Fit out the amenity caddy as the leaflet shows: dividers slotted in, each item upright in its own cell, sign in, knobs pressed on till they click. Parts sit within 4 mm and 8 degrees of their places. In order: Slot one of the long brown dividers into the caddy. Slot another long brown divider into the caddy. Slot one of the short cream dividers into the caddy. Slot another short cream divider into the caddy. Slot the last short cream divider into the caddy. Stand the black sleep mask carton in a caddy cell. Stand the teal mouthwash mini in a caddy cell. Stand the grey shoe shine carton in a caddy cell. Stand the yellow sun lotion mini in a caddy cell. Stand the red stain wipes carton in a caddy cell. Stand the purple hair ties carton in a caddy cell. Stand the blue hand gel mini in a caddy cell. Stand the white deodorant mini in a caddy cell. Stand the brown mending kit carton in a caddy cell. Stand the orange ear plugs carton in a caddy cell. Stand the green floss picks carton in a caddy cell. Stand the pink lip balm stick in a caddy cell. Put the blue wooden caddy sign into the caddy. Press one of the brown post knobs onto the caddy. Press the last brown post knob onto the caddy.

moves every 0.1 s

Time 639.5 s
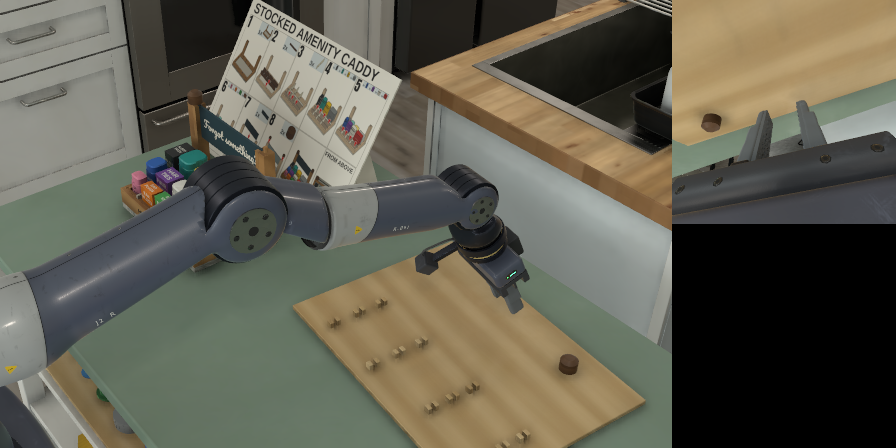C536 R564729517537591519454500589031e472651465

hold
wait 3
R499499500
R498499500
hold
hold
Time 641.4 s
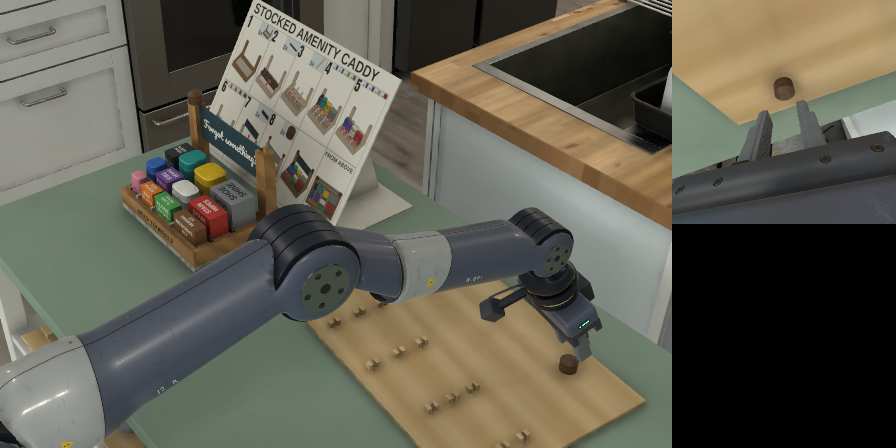C536 R583729493537591519455500590031e490650441

hold
R500499498
hold
hold
hold
R499499499500500500508
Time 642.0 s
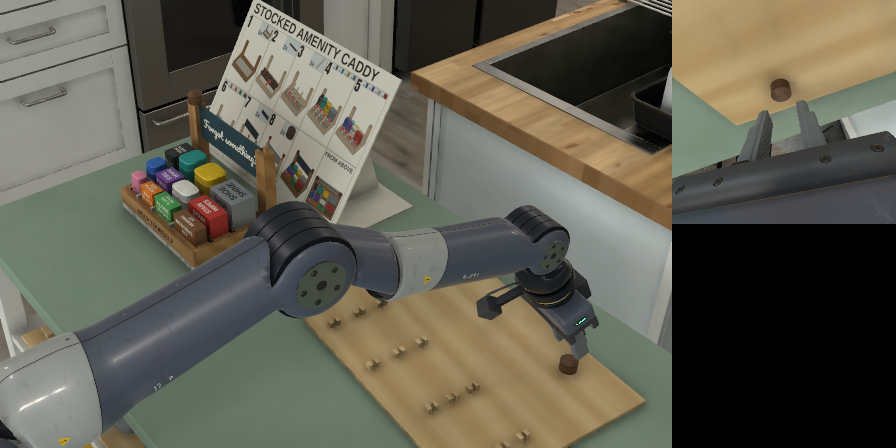C536 R582728494537591518455500590031e490650442

hold
hold
hold
hold
R501504500
R503510501500499499500
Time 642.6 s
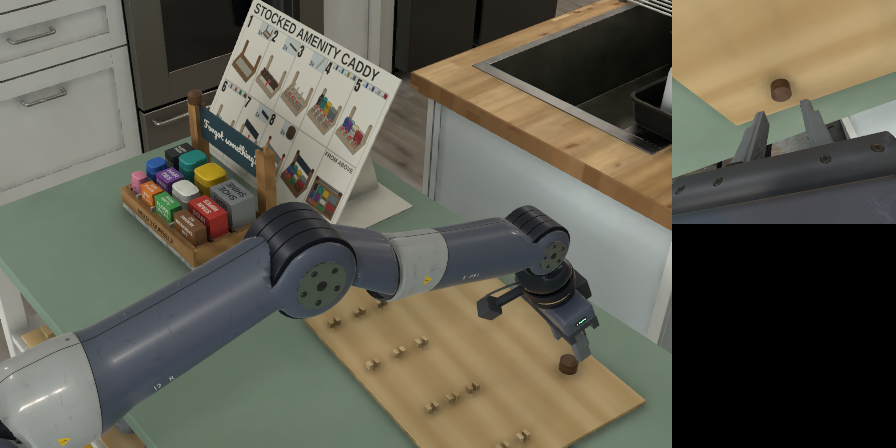C536 R582729494537591518455500590039e490651442

R502515500
R501517499
R500515499
R500511500
R499506500
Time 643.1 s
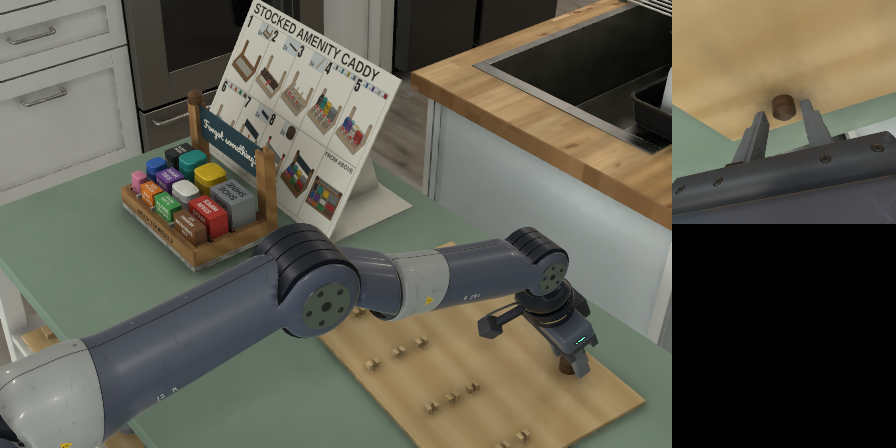C536 R583737494538591519455501589039e491658442

hold
R499499499
hold
R499499499500500500461
hold
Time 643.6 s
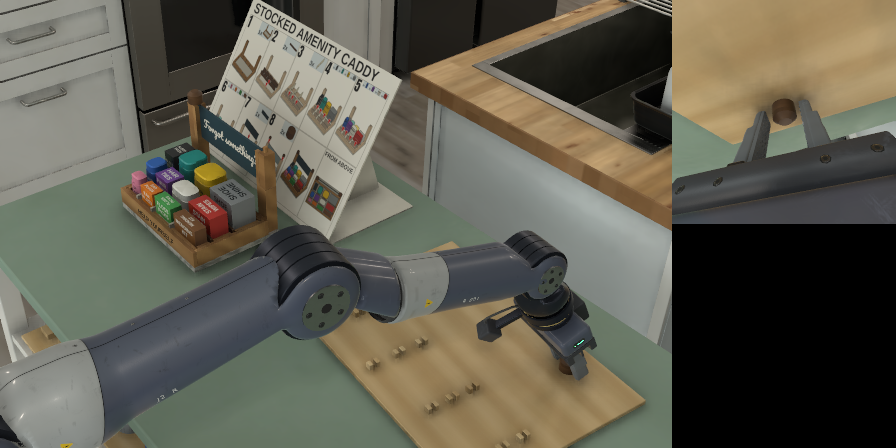C536 R583738494538591519455501589036e491658442

hold
hold
R500498499
R499490499
R497479500
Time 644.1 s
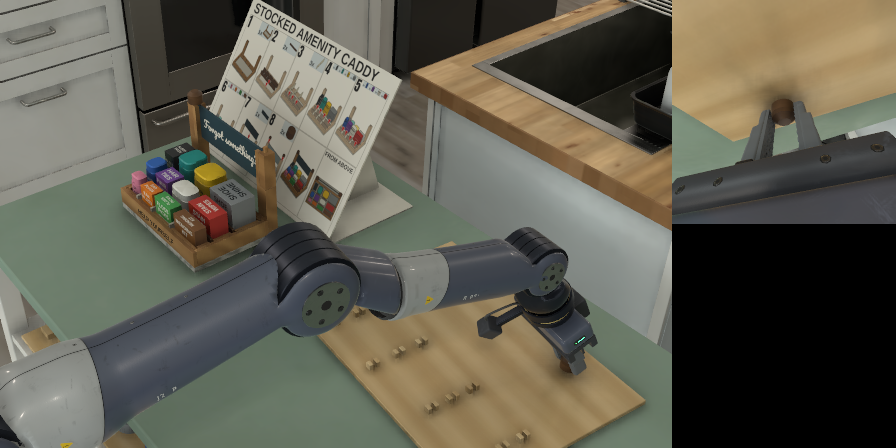C536 R583736494538591519455501589025e491657442

R492468504500499500500
R486461509500498500500
R478458516500497500500
R470459522500497500500
R464461526500496500500
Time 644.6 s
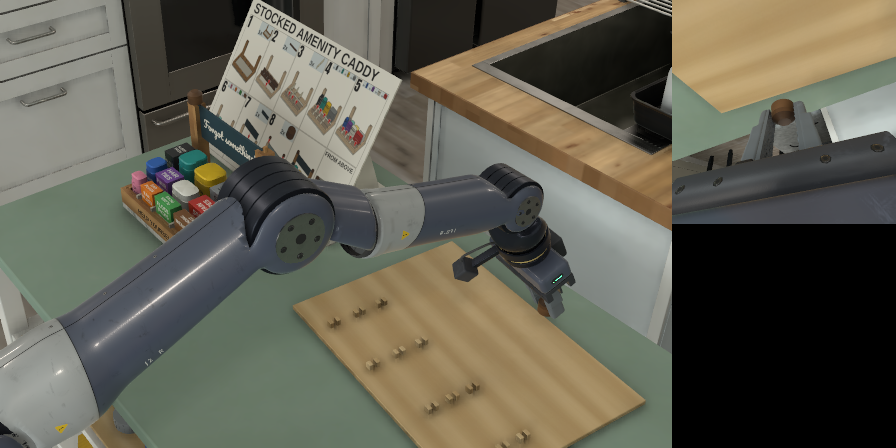C536 R572715503538590521451501587025e484638444

R461466528500495500500
R458470531500495501500
R456473533500495501500
R455477532500494500500
R454479533500494500500
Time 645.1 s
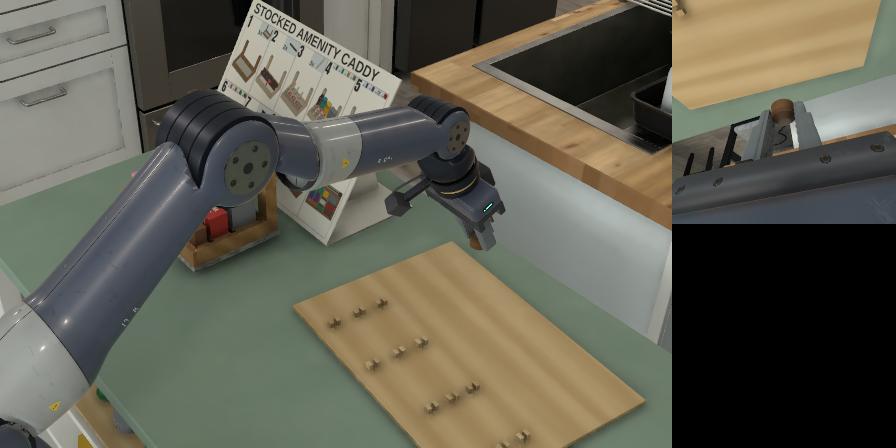C536 R548700520535590524442501581025e471622450

R454482534500495500500
R454485534500495500500
R453486534500494500500
R452487534500494501500
R451489535500494501500
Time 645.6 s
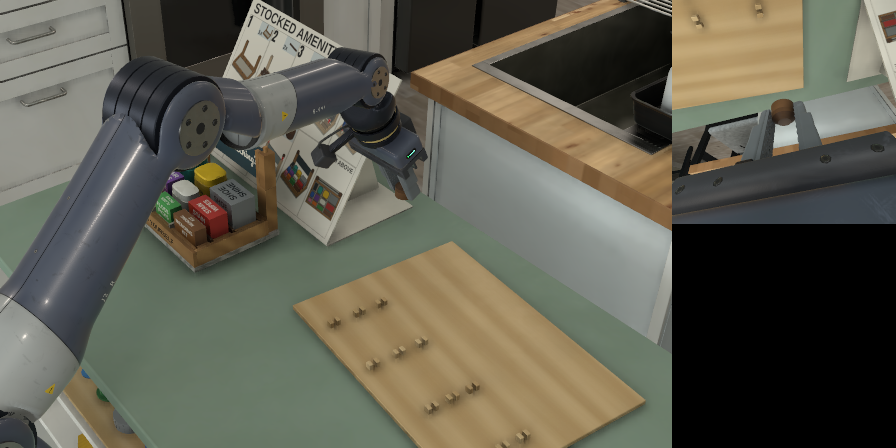C536 R523693540532591527434501575025e458616456

R452491534500494500500
R451492535500494500500
R452493534501494500500
R452495534501494500500
R452496534500494500500
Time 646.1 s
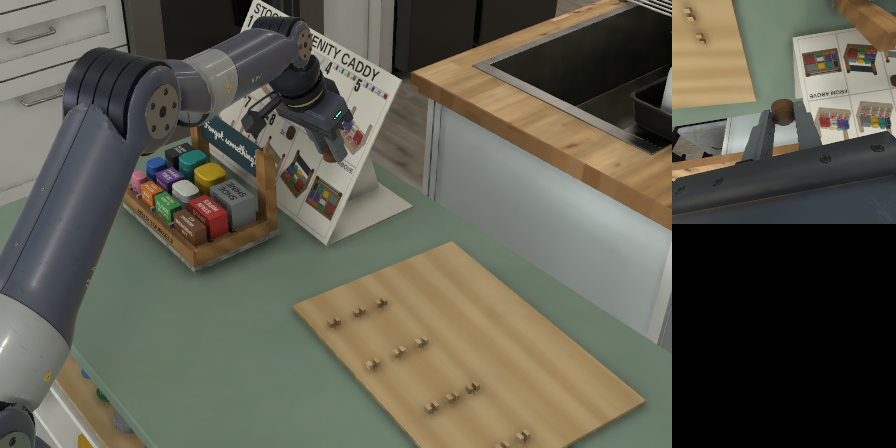C536 R496689559529591531426501567025e446617464

R452498533500494500500
R457499529501495500500
R463500525501496501500
R468503522500496500500
R476507516500497500500
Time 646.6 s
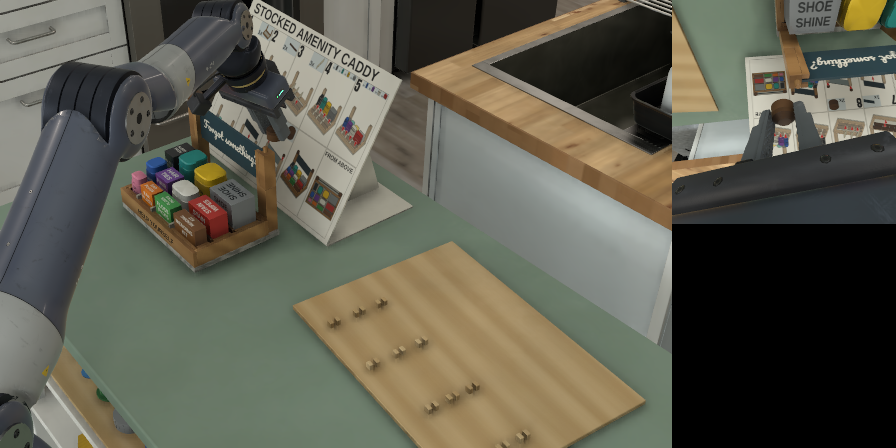C536 R477690573527591533421501561025e437625473

R483508511500498500500
R491505505
hold
hold
hold
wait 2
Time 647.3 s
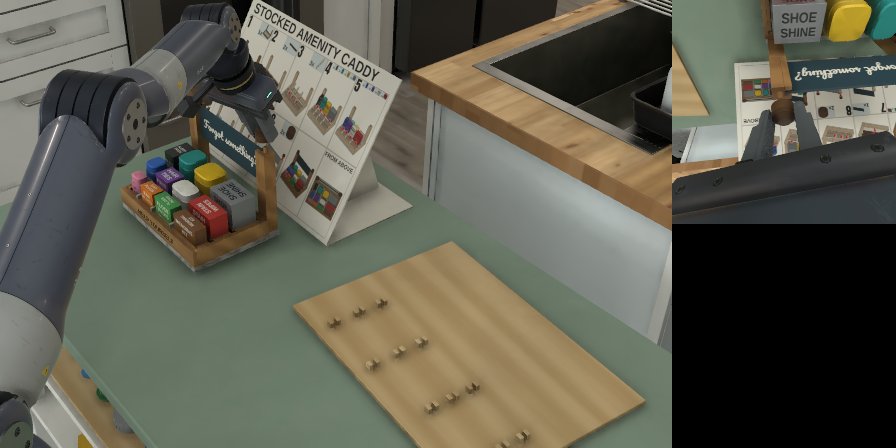C536 R472693577526591533420501560025e435628476

R501499498
hold
hold
R500498498
hold
hold
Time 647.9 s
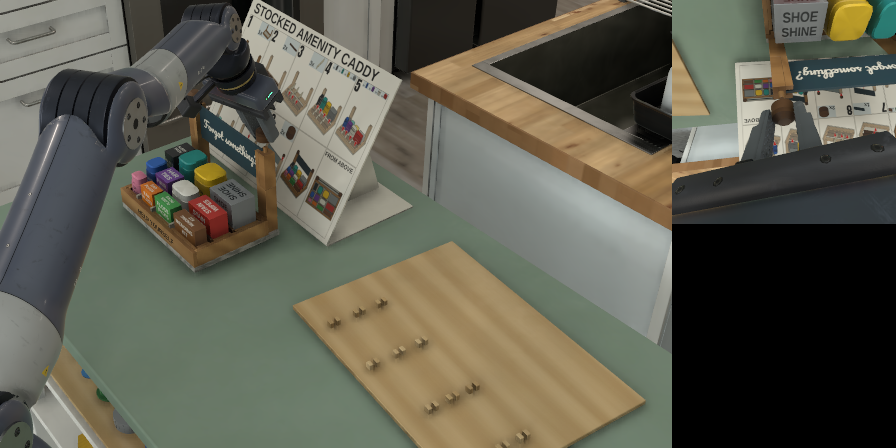C536 R472693576526591533420501560025e435628476

R500501499
R500503499501499500500
R500504498
R500504498
R500504499
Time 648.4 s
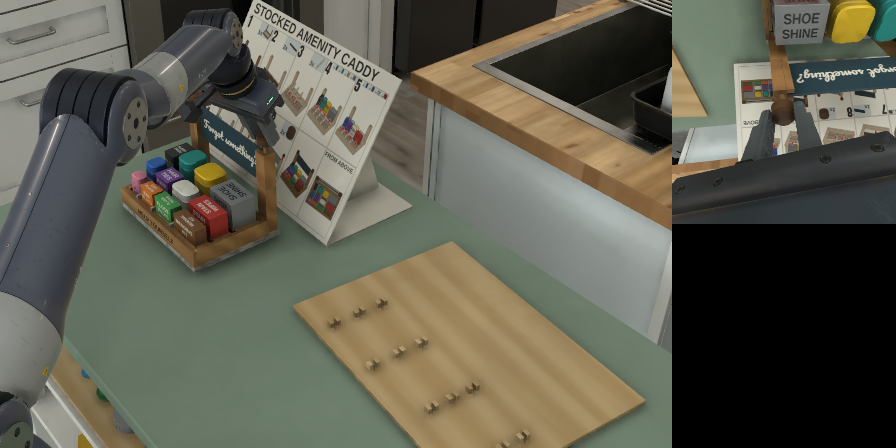C536 R472695576526590534419501559025e435628475

R500503499
R500501498
R500501498
hold
R500501499
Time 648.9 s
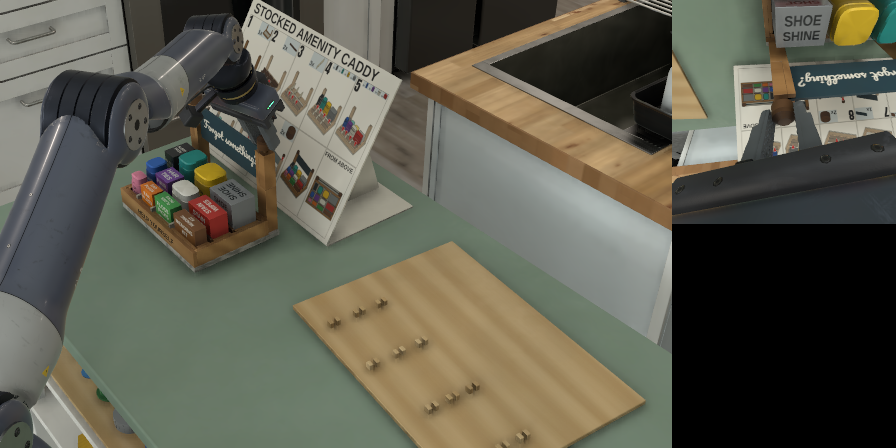C536 R472696576526591534419501559025e435628476

R499502498
R499504498
R500499498500500500500
R500498498
hold
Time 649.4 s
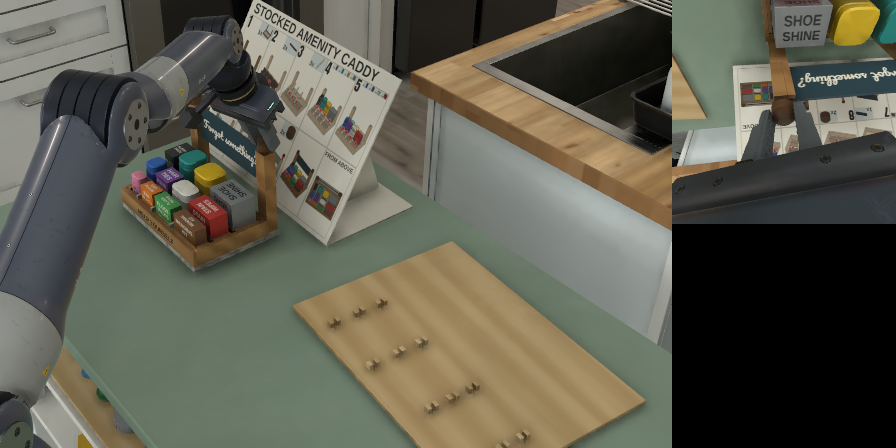C536 R472697576526590534419501559025e435628476

hold
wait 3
R499500498500500501500
R499502498
R500503498
R500503498
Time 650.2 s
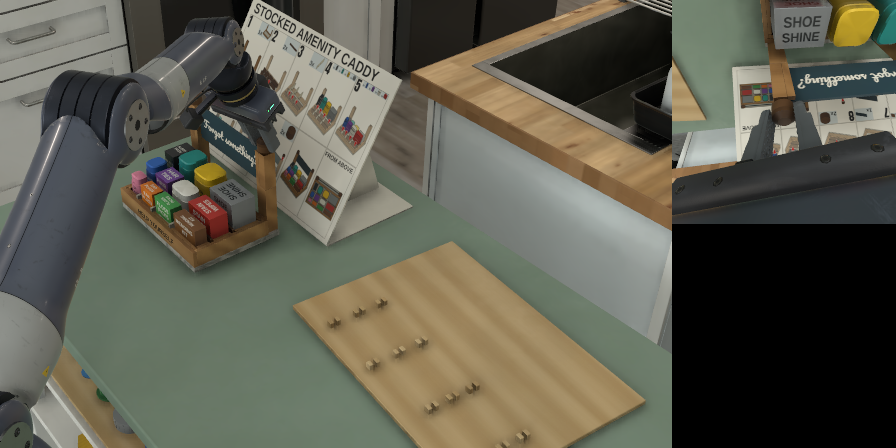C536 R472697577525590534419500559025e435629476

R500502498
R500501498
R500502498
R499502498
R499503498
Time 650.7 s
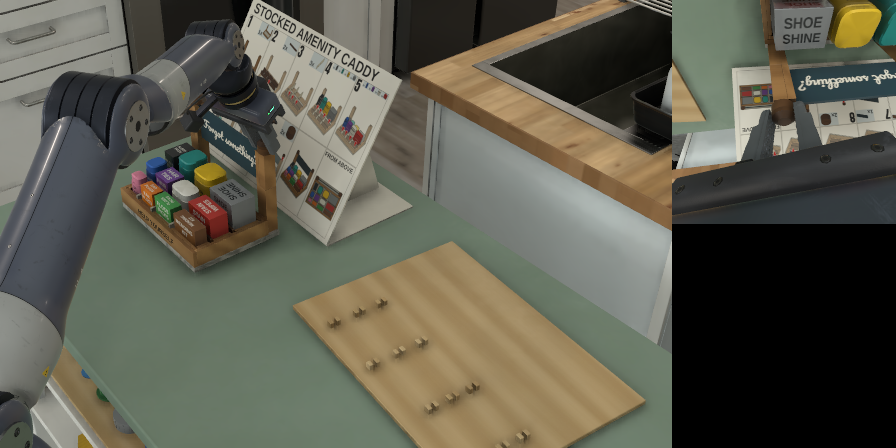C536 R472699577525590535419500559025e435629476

hold
hold
hold
R499504497
R499504498
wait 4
R500503498
hold
R500504499
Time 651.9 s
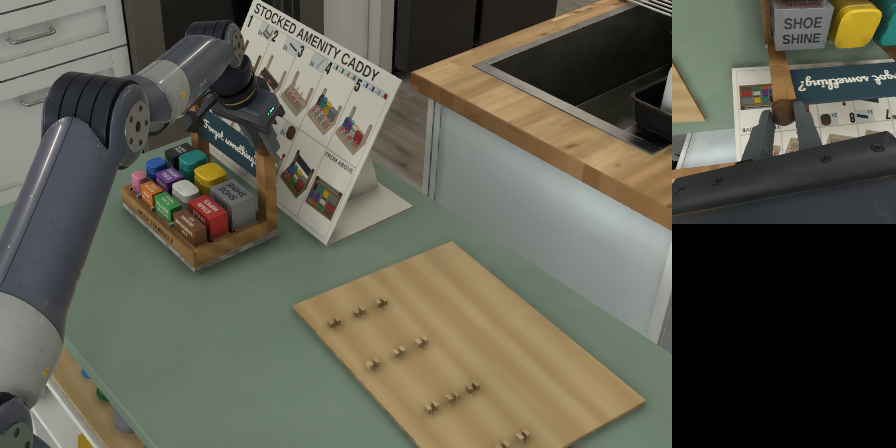C536 R472699577525590535419500559025e435629476

hold
R501503498
R501503497
hold
R500504496
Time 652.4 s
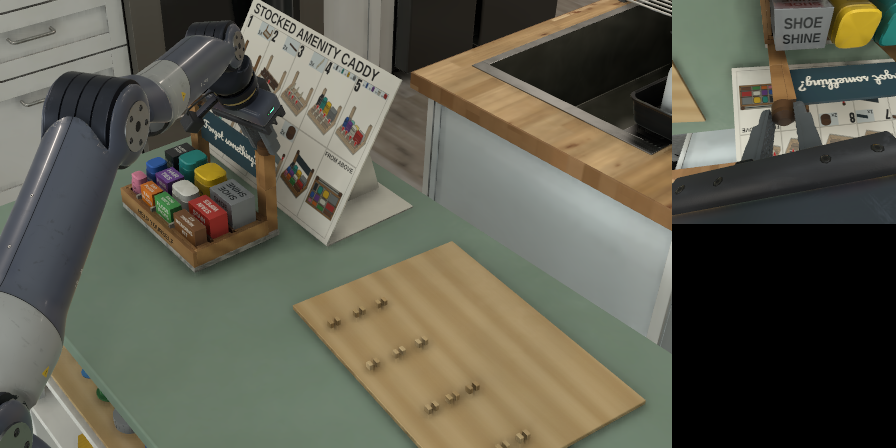C536 R472699577525590535419500559025e435629476

hold
hold
R499504496
R498504496
R497504496
R497503497
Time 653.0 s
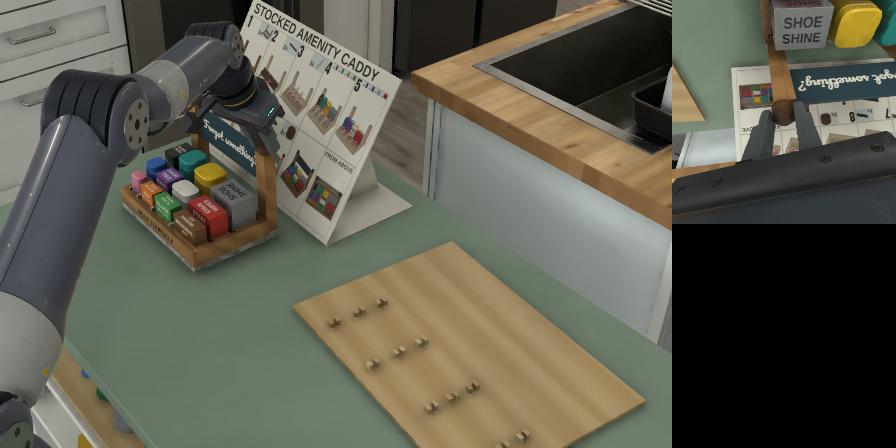C536 R472699577526590535419500559025e435628476

hold
R497504498
R498504499
hold
R498503500
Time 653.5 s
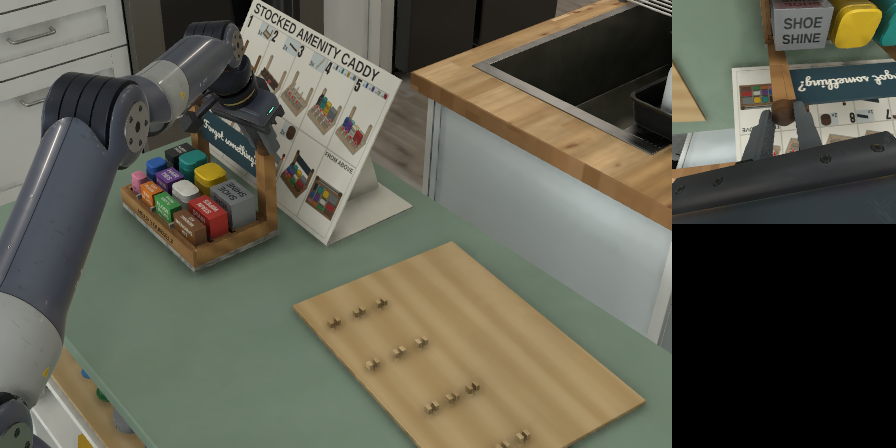C536 R472699577526590534419500559025e435629476

R499503500
R500504499
R501504499
hold
R502504499
R503503498
